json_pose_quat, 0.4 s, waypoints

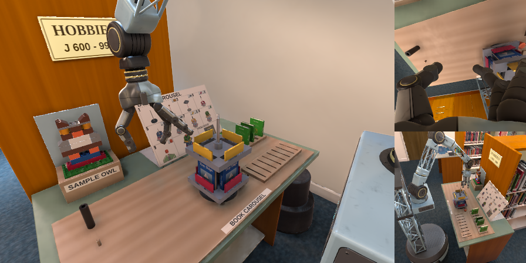R 644 169 226, -9 3 -100, -40 -92 1, 71, tips 0 -54 176, 30 124 157, 0 40 178, -30 121 161. Camera 182 450 499, 62 -66 -43, -74 -67 -5
{"arm": {"position": [0.644, 0.169, 0.226], "rotation": [0.004, -0.978, 0.204, 0.049], "gripper": 0.071, "thumb": [0.000, -0.054, 0.176], "index": [0.030, 0.124, 0.157], "middle": [0.000, 0.040, 0.178], "ring": [-0.030, 0.121, 0.161]}}

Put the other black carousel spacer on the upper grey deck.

{"arm": {"position": [0.670, 0.263, 0.191], "rotation": [0.019, -0.946, 0.317, 0.068], "gripper": 0.045, "thumb": [0.000, -0.037, 0.176], "middle": [0.000, 0.030, 0.178], "ring": [-0.030, 0.125, 0.157]}}
